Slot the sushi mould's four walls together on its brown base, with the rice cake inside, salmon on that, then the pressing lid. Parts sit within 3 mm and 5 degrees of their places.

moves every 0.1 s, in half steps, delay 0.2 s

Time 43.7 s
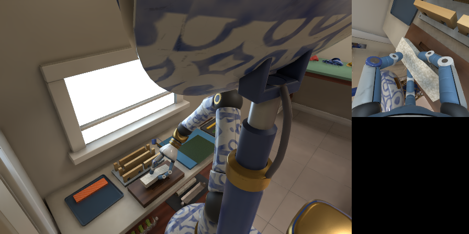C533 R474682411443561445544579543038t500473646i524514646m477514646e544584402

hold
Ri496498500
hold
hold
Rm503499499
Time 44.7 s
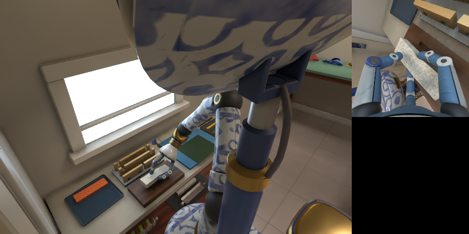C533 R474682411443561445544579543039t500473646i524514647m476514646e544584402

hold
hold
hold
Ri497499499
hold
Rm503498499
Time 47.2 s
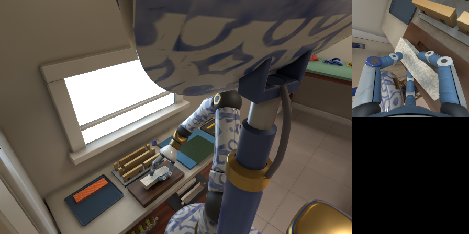C533 R474685411443561445544579543039t500473646i524514646m476514647e544586403

R500512500
R500508500m504499499
hold
Rm503499499
R500500500
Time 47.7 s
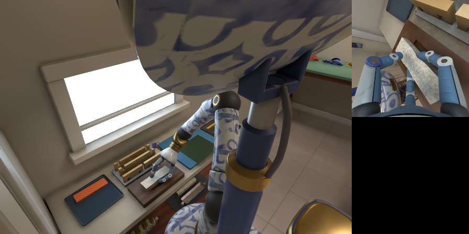C533 R474688411443561445544579543038t500473646i524514646m477513647e544588405

hold
Rm503500499
hold
Ri496500500
hold
hold
Rm503501499
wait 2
Ri497499499
hold
Ri497499498
hold
Rt500496501i500501499m499502499
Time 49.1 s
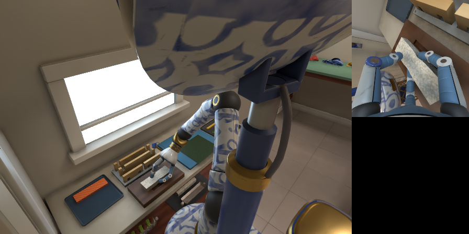C533 R474688411443561445544579543039t500473646i524514647m476514647e544588405

R500498500t500490500i506505499m493506499
R498496499t500485500i513509499m487509499
R497494497t500487500i515510499m485510499
R497494497i511506500m490505500
R500492497i505502501m496501501
R500490497i500499501
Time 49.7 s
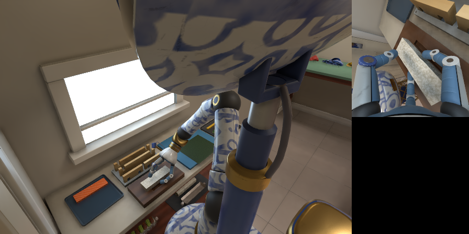C533 R474688411443561445544579543065t500459647i534521646m466521646e544588405

R498484499
R498476499m501499500
R500470500
R500468500
R498474499
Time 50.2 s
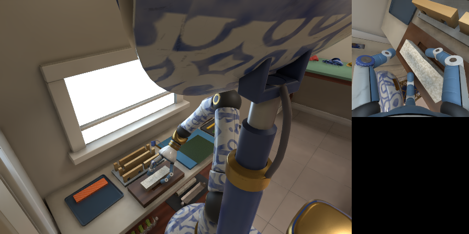C533 R473684411443561445544579543072t500456647i538522646m461523647e543585402

R498482499
R500490500
hold
hold
hold
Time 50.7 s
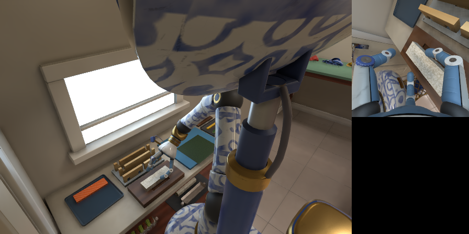C533 R473678410443562445544579543072t500456647i538522646m462522647e543581399

Rt500497501i503501501m497501501
Rt500486503i512507503m488507503
Rt500475502i523513502m477513502
Rt500470500i528516500m473516500
Rt500474497i523513497m478513497
Rt500485497
Rt500493498i505503498
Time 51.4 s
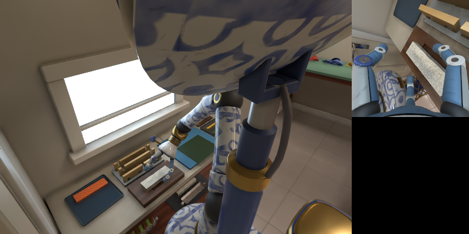C533 R473678411443561445544579543118t500433649i558533650m442534649e543581399

hold
hold
R497500500501500498500t500502500i499500500m501499500
R490500499504498498500t500510500i494497500m506496500
R479500498513494497500t500513500i490494500m510494500
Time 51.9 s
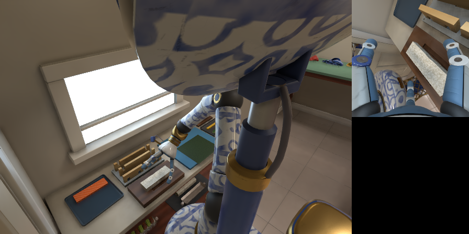C533 R473678411443561445544579543142t500418646i571541647m429541647e543581399

R466502497519490495500t500511500i490494500m510494500
R454502493526488493500t500508500i491494500m510495500
R447502495531486492500t500506500i491494500m510495500
R445502493530482489500t500505500i490494500m510494500
R443504494530482489500t500505500i490495500m510494500
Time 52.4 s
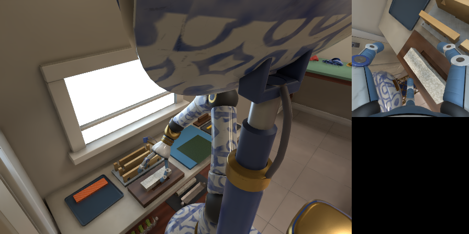C533 R466678410450571451543570557120t500432647i559534647m441534647e537578396

R443504494529482490500t500506500i490495500m510494500
R445502493529480490500t500507500i490495500m510494500
R445502493527480489500t500508500i490494500m510494499
R443502494526480488500t500509500i490494496m510494494
R443502494527480486500t500509500i490494492m509495492
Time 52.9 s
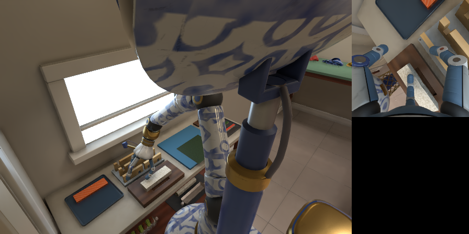C533 R449680409467588467535544583089t500442647i544525647m457525647e519575389

R444502492527478486500t500508500i496497496m505497495
R442502491526478485500t500510496i497498495m502499496
R443504494524478484500t500512491
R443504494524478484500t500506499i491495496m508495496
R444504492521478484500t500501499i500500499m500500499e439526488
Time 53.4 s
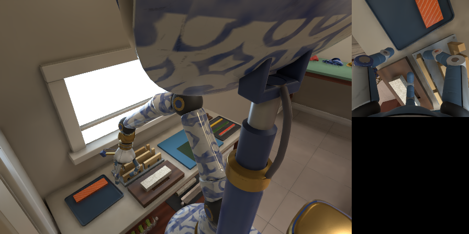C533 R435681407483597483522521595065t500454646i534519641m467519640e506576385

R444506492520478483500t500502498i500500499m501500500
R444514495521478481500t500510495i492496497m507496498
R443530494520476480500t500501497i502501500m498501501
R444544492518476479500t500499499
R445548493518478479500
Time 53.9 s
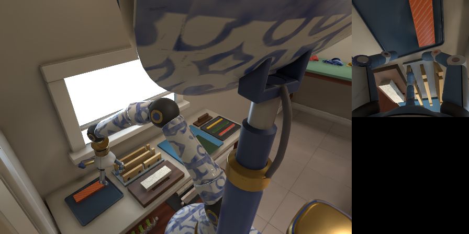C533 R420683406502600501503499600053t500464640i529517638m471517637e487585381

R445542493517478480500
R450526494514480480500
R460512495511484483500
R474504497509490489500
R488500498504494495500
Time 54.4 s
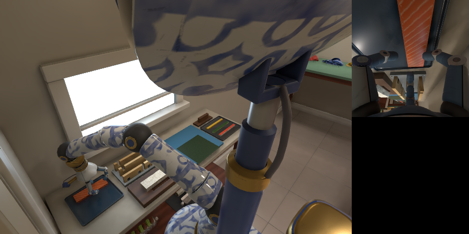C533 R405693405521596519480486597057t500463639i532518638m469518638e466605375

R497500500
R500500500
hold
hold
R500498503503500500500
R500500506506500500500
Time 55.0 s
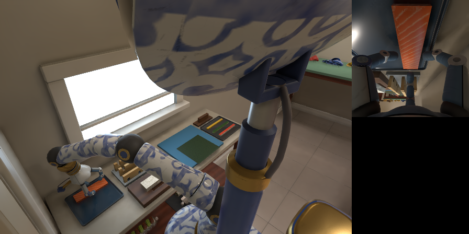C533 R402694404525594523474483595057t500463639i532518638m468518638e462611372

R502510504
R502518501
R502516501
R500510500t500502498i498499498m502499498
R500508500t500503498i497499499m503499499
